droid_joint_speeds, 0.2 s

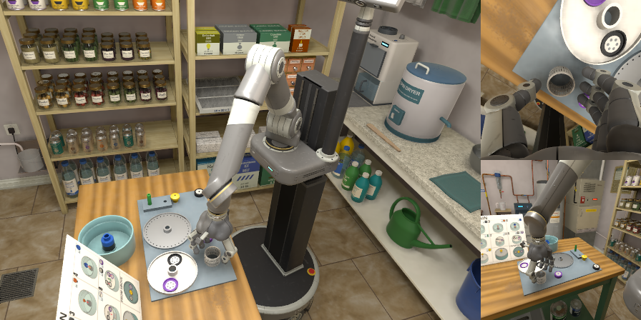R joints -29 33 4 112 -18 40 91, 498 258 61, 3 -3 -100, 45 -89 4, 74, tips 0 -50 176, 30 47 178, 0 47 178, -30 47 178. Torso joints 827. Base. Camera 846 909 987, -44 -68 -59, -86 50 7

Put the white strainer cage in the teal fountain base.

[-0.02, 0.07, -0.01, -0.01, 0.01, -0.07, 0.04, 0.67, 0.000, 0.020, 0.000, 0.000, -0.020, 0.000, 0.000, -0.025, 0.000, 0.000, -0.026, 0.000, 0.000, 0.000, 0.000, 0.00]
